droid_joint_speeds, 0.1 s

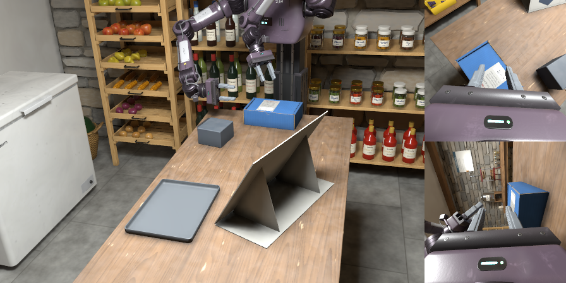R joints 57 48 -96 81 1 63 -37, 473 -55 980, -10 99 1, 0 1 -100, 45. L joints 129 -15 -125 114 -77 15 80, 402 87 1044, 36 54 -76, 83 -56 0, 45. Torso joints 803. Base. Camera 2157 848 1694, -76 -47 -45, -49 87 -6

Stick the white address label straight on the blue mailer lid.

done
